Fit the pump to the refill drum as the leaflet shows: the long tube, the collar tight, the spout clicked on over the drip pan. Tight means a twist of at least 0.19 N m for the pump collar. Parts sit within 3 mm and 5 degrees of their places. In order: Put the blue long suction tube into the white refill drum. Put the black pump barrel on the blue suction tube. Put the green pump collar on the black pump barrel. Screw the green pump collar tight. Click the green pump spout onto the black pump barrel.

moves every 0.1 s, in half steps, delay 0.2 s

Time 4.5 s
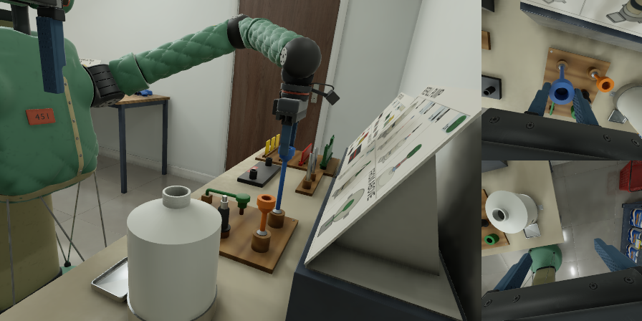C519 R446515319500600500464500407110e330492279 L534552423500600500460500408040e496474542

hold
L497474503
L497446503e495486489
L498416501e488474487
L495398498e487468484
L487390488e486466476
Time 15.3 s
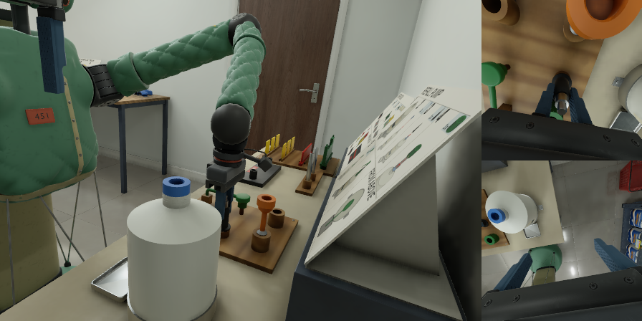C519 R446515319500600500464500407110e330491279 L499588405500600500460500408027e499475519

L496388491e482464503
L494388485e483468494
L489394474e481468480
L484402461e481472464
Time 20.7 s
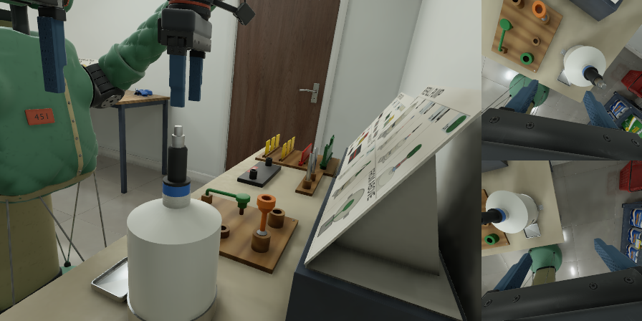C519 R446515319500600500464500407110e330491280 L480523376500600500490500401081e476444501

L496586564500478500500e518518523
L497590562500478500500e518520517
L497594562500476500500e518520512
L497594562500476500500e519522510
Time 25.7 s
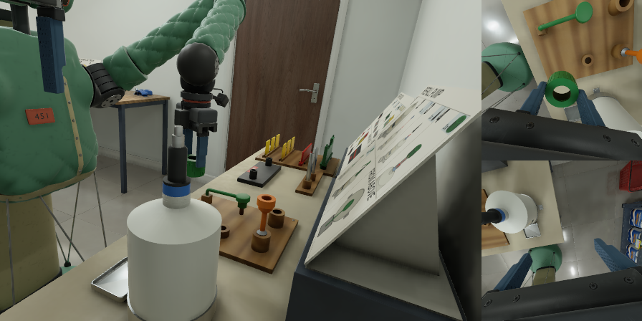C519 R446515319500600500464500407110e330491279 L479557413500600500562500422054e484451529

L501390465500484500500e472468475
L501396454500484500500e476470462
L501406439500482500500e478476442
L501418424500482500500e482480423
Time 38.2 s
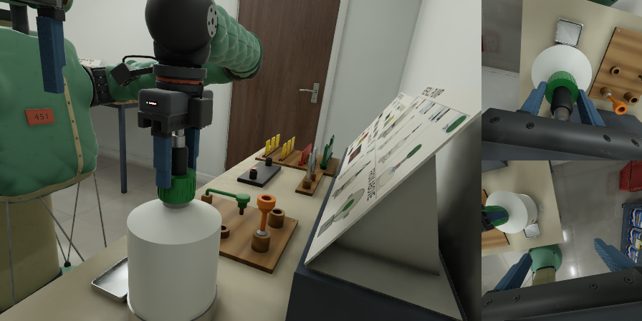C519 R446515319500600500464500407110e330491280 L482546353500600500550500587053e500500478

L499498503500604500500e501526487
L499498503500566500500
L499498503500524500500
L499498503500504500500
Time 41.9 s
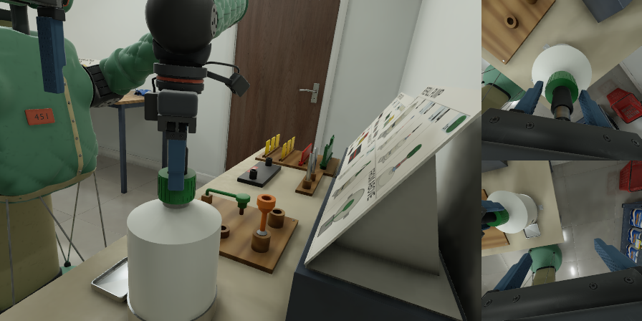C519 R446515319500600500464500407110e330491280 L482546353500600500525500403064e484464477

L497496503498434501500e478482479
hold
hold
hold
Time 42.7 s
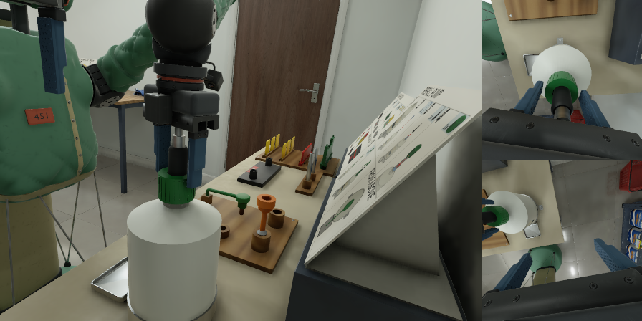C519 R446515319500600500464500407110e330491280 L482546353500600500576500435059e477455476

hold
L499496503500500500495
hold
hold
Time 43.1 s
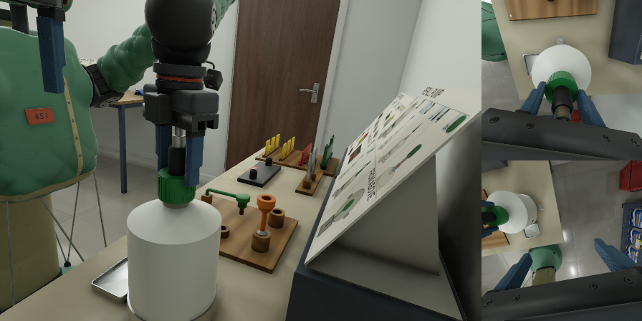C519 R446515319500600500464500407110e330491280 L482546353500600500576500435054e477454476

L499496503500508500500
L499496503500546500505
L499498503500588500500e537556496
L499498503501608502500
L499498503501614502500e539564495
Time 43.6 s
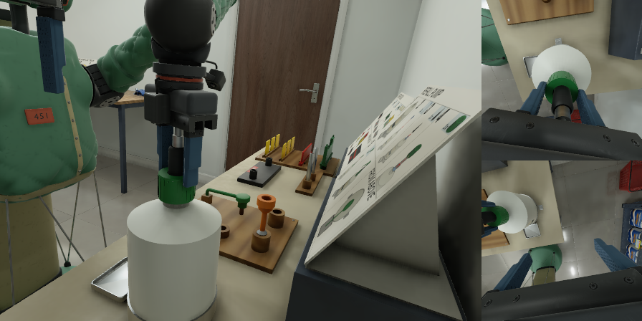C519 R446515319500600500464500407110e330491280 L482546353501600500566500425054e478457476

L499498503501614502500
L497498503500614500500e533560491
L499498503500614500500
L497498503500612500500e525556488
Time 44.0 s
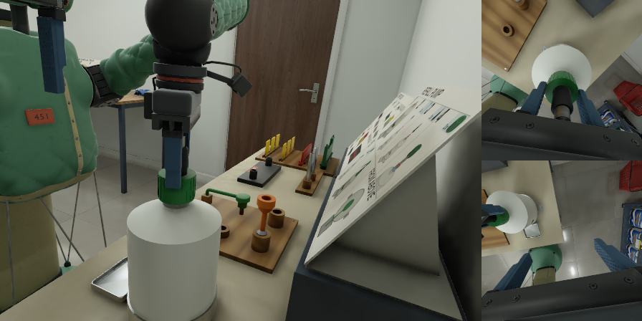C519 R446515319500600500464500407110e330491280 L482546353500600500491500400054e486467478

L497498503501612502500
L497498503501612502500e520552485
L499498503501614502500
L499498503500614500500e516550487
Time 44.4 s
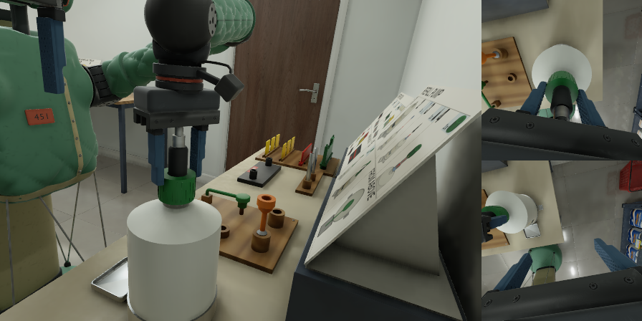C519 R446515319500600500464500407110e330491280 L482546353500600500420500439054e492477479

L499498503500612500500
L499498503501614502500e514548486
L500498504501612502500
L500498504501614502500e510542487
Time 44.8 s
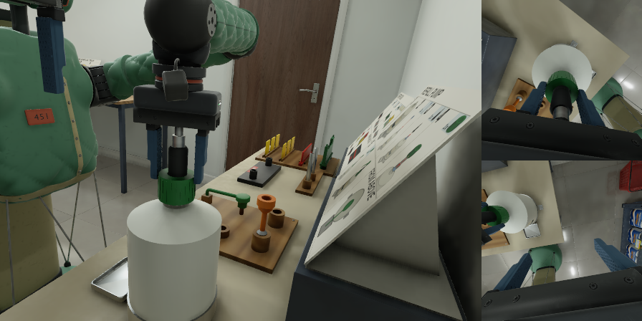C519 R446515319500600500464500407110e330491280 L482546353500600500402500519054e495485479

L500498504501612502500
L499498503500612500500e507538484
L499498503500614500500
L499498503502614499500e504534483
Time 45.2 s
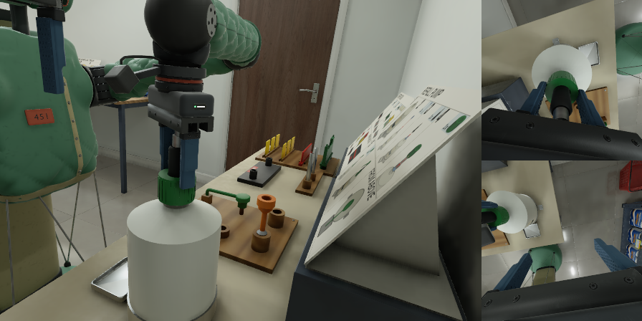C519 R446515319500600500464500407110e330491280 L482546353500600500447500585054e498493479

L499498503502612499500
L499498503500612500500e504534483
L499498503500614500500
L499498503500612500500e501524487
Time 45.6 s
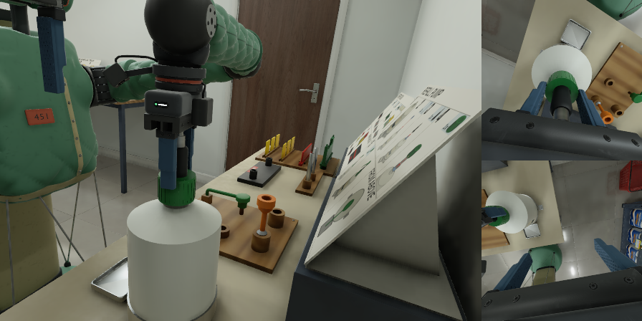C519 R446515319500600500464500407110e330491280 L482546353500600500527500596054e500499478

L499498503500612500500
L499498503500606500500
L499498503500566500500
L499496503500524500500
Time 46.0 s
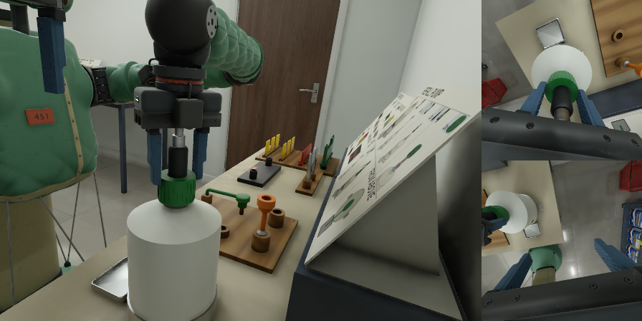C519 R446515319500600500464500407110e330491280 L482547353500600500590500544054e501503478

hold
hold
hold
hold
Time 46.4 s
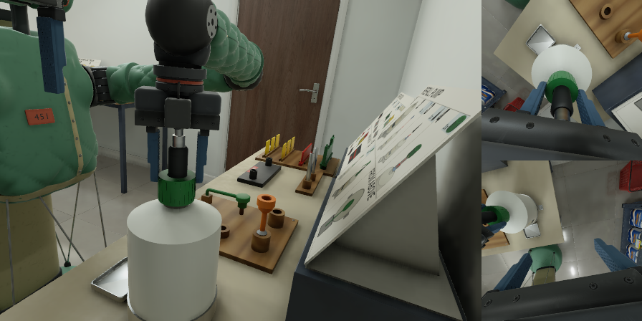C519 R446515319500600500464500407110e330491280 L482547353500600500599500515054e501506477

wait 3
L499494503500500500511
hold
hold
L499496503
L499498503500476500500e495496489
L499498503500432500500
L499496503499402498500e494488490
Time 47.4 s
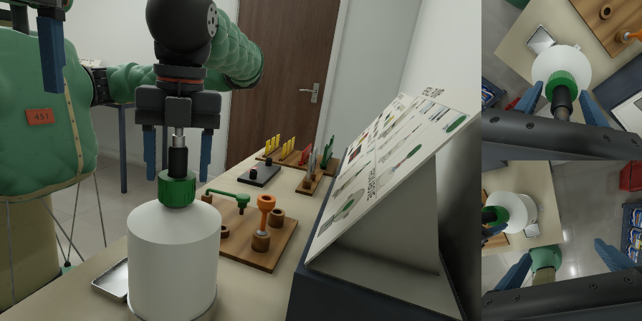C519 R446515319500600500464500407110e330491280 L482546353500600500599500515065e501506477

L499496503499394498500e493484492
L499494503500394500500
L499496503500394500500e493488488
L497496503500392500500e492482490
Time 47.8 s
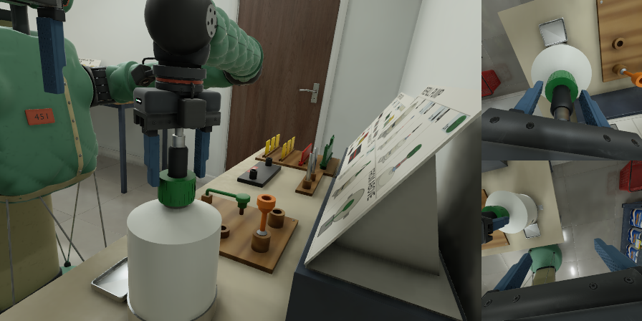C519 R446516319500600500464500407110e330491280 L482546353500600500571500570065e500501478

L497496503499390498500
L499496503498392501500e493482492
L499496503498392501500
L499496503500392500500e489480489
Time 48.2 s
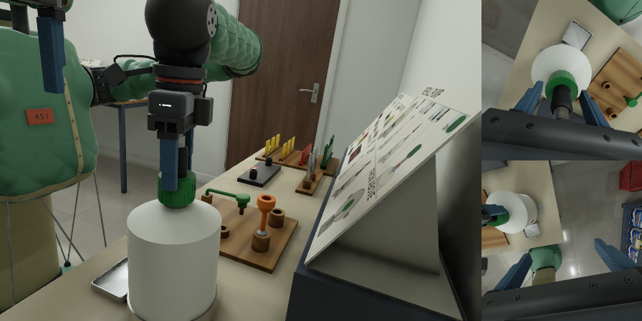C519 R446515319500600500464500407110e330491280 L482546353500600501500499600065e499497478

L497498503500392500500
L499494503499392498500e488476492
L499496503500392500500
L499496503500392500500e487476488
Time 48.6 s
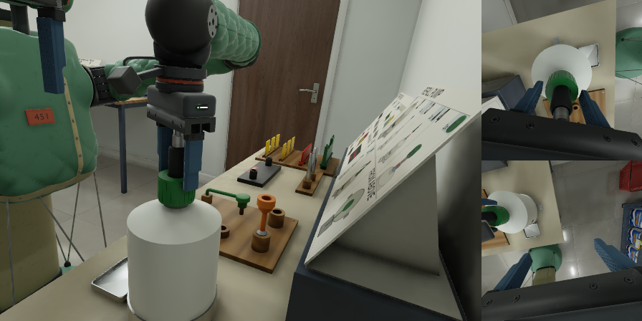C519 R446516319500600500464500407110e330491280 L482546353500600500427500569065e497491479

L499498503500392500500
L499494503500390500500e485474489
L499496503498392501500e483470490
L499496503497394499500
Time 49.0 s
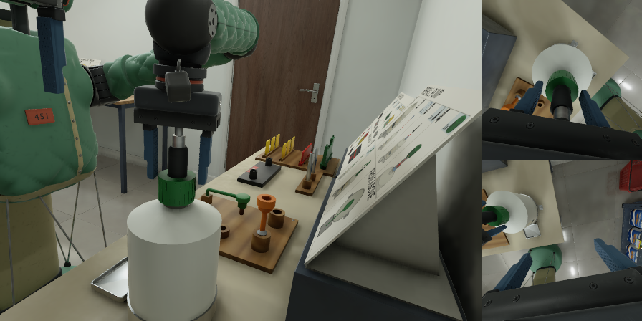C519 R446515319500600500464500407110e330491280 L482546353500600500400500496065e495483479

L499496503500394500500e481474486
L499496503500394500500
L499496503500392500500e478470483
L497496503500390500500
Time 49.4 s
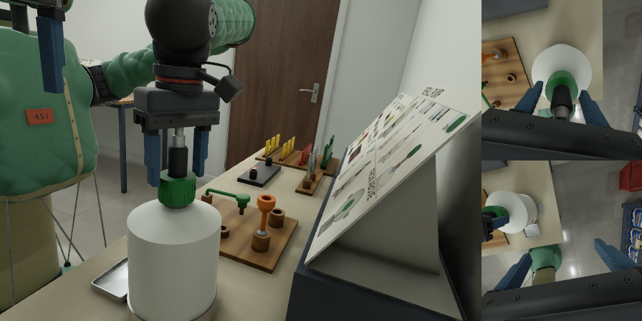C519 R446515319500600500464500407110e330491280 L482546353500600500434500425065e491475479

L499494503499392498500e473466481
L499496503499392498500e468464481
L499496503498392501500
L500496504498392501500e468468479
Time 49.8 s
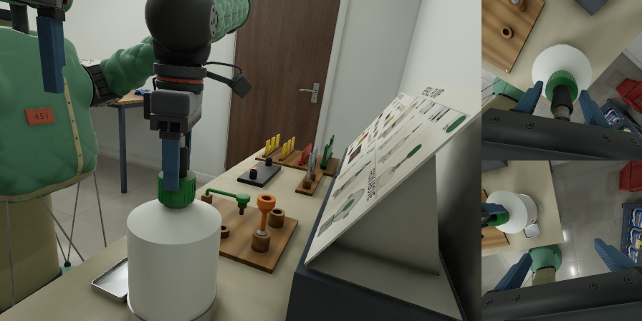C519 R446515319500600500464500407110e330491280 L482546353500600500507500400065e485466478

L500496504500392500500
L499496503499416498500e470474473
L499498503499460498500
L499496503
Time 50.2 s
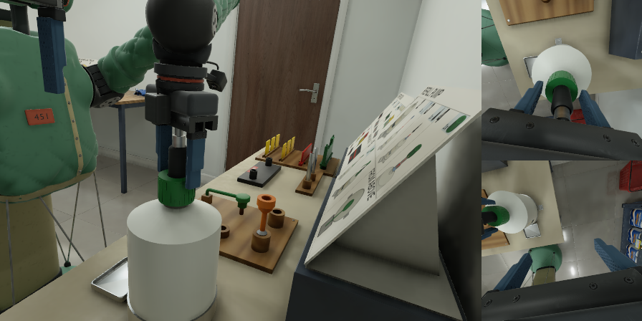C519 R446515319500600500464500407110e330491280 L482546353500600500578500437065e478456476

hold
hold
L499496503500500500495
hold
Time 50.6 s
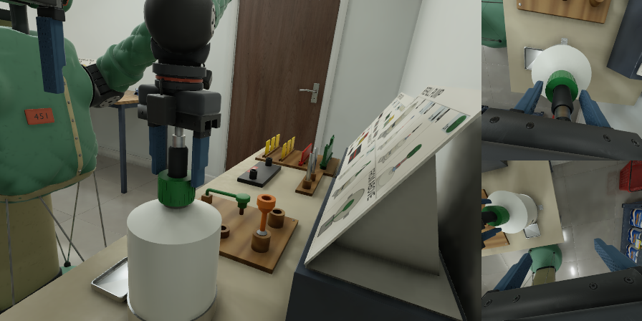C519 R446515319500600500464500407110e331491280 L482546353500600500588500452065e475453475

hold
L499498503500502500495
hold
L499498503500500500495
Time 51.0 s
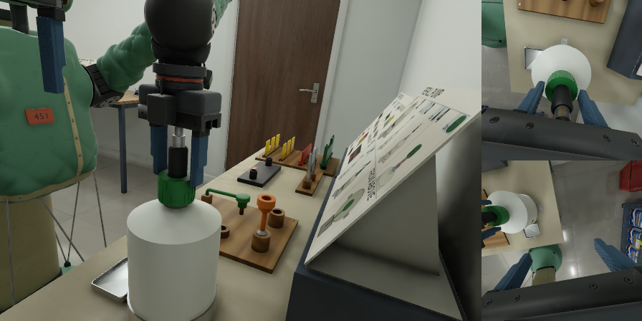C519 R446515319500600500464500407110e330491280 L482546353500600500588500452060e475453475

hold
L499496503500500500495
L499496503498522501500
L499498503498562501500e528540495
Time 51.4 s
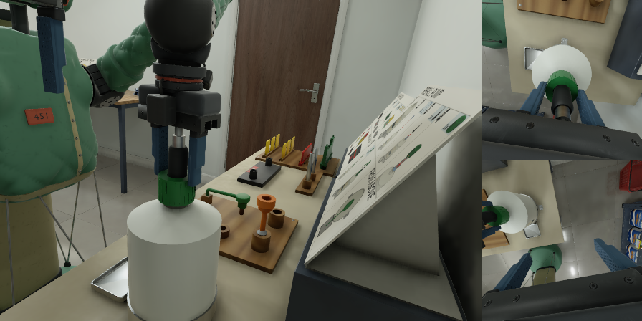C519 R446515319500600500464500407110e330491280 L482546353500600500587500451054e475454475

L499498503500592500500
L499498503500602500500e539558495
L499498503500600500500
L499498503500602500500e534558495
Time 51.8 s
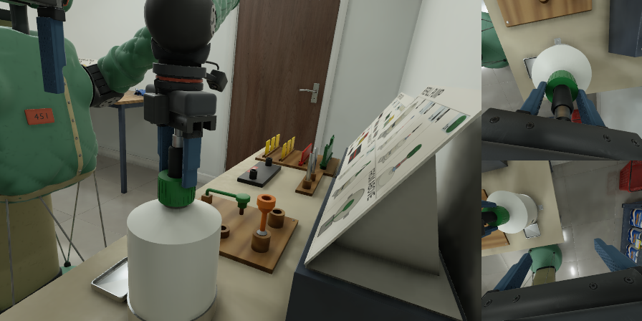C519 R446515319500600500464500407110e330491280 L482546353500600500562500421053e480458476

L499496503501602502500
L499496503501600502500e529556492
L499498503501600502500
L499498503500600500500e521550489
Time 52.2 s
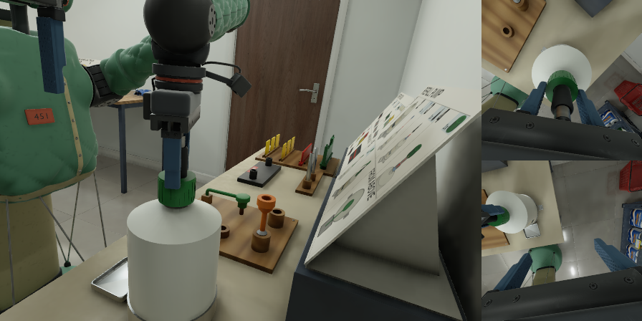C519 R446515319500600500464500407110e330491280 L482546353500600500491500400054e487468478

L499498503498604501500
L499498503500604500500e519550488
L499498503500602500500e516546487
L499498503501602502500
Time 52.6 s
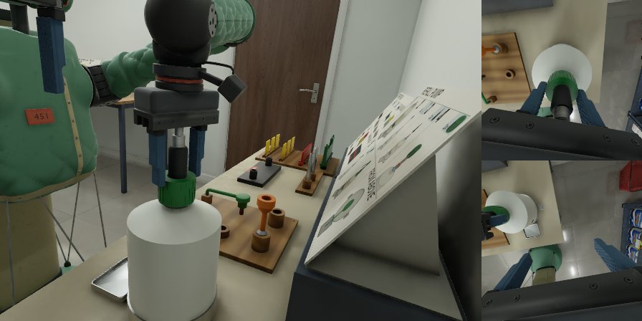C519 R446515319500600500464500407110e330491280 L482546353500600500426500433053e492477479

L499498503501604502500e514546488
L499498503498602501500
L500498504500602500500e510540487
L500496504500604500500
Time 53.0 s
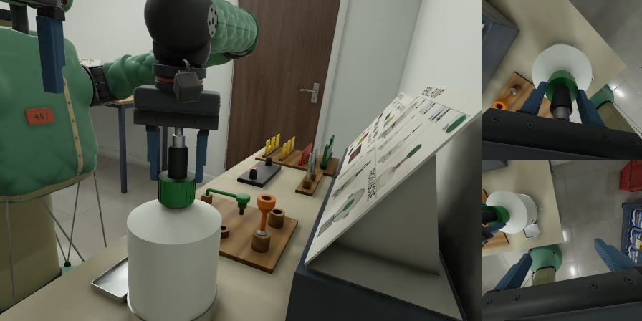C519 R446515319500600500464500407110e330491280 L482546353500600501400500503053e495485479

L499498503500582500500e507534484
L497498499500542500500
L498498501500514500500
hold
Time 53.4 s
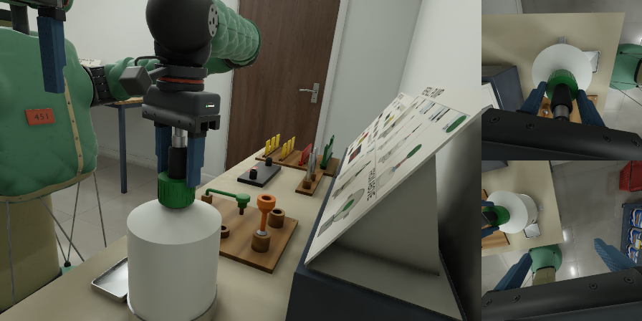C519 R446515319500600500464500407110e330491280 L482546353500600500424500565054e498491479

hold
L499498503500502500519
hold
hold
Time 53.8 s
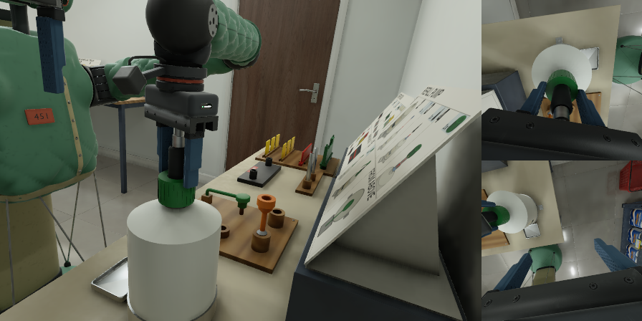C519 R446515319500600500464500407110e330491280 L482546353500600500428500569053e498491479

hold
L496484502500500500495
L497462503
L497436503499492498500e487474488
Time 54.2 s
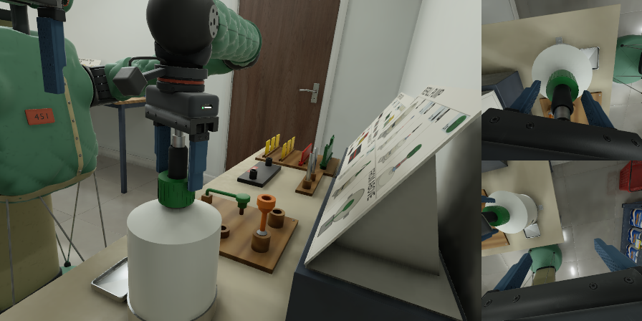C519 R446515319500600500464500407110e330491280 L482546353500600501428499569072e498491479

L497418503499476498500e480460489
L499406503500466500500e478456488
L500404506500462500500e478458489
L505416517500464500500e483462500
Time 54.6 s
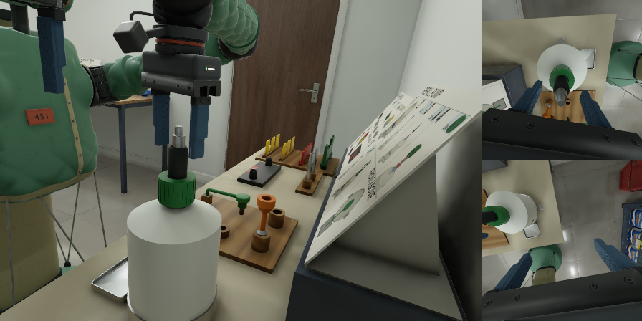C519 R446515319500600500464500407110e330491280 L482532353500600500421500561067e495485479

L512432534500464500500e490470519
L517456553500464500500e502480536
L524484568500464500500e512492551
L526510574500464500500e519504562
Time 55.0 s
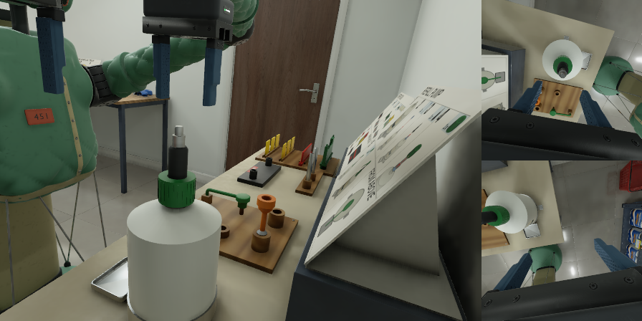C519 R446516319500600500464500407110e330491280 L483516357500600500407500537067e492474482

L527532576500464500500e520512561
L526544574500464500500e522518560
L524548574500462500500e522522558
L523548573500464500500e518522560
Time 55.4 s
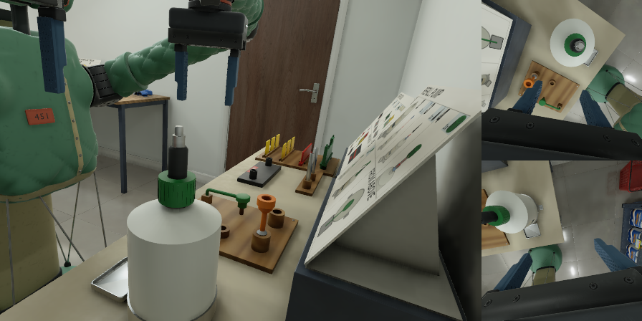C519 R446515319500600500464500407110e330491280 L489521373500600500401500511067e495472497

L527550576500464500500e517522562
L525550572500464500500e515522559
L525554572500462500500e515524557
L524556570500462500500e512526556
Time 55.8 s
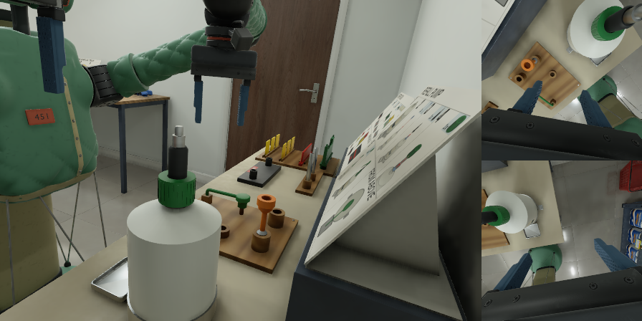C519 R446515319500600500464500407110e330491280 L495532388500600500401500483067e498475513

L524556570501462502500e511526554
L524558568500464500500e510528552
L523558566500464500500e510530550
L521562567500464500500e507530549
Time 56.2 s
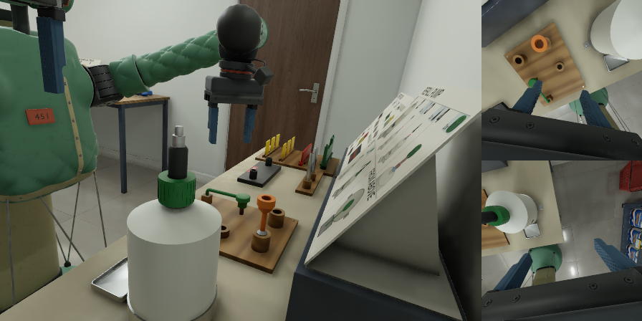C519 R446515319500600500464500407110e330491280 L500544403500600500410500456067e500479528

L521562563500464500500e506528545
L521564563500464500500e506530541
L521564561500464500500e506532541
L521564561500464500500e505534539
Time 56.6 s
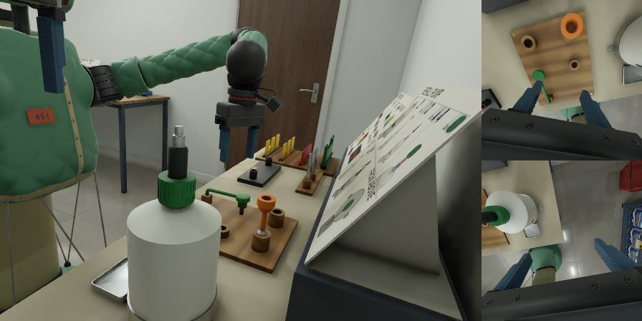C519 R446515319500600500464500407110e330491279 L505558416500600500425500434067e501484540

L519562557500464500500e504532537
L516556550500464500500e503528529
L512544540500464500500
L507532527500470500500
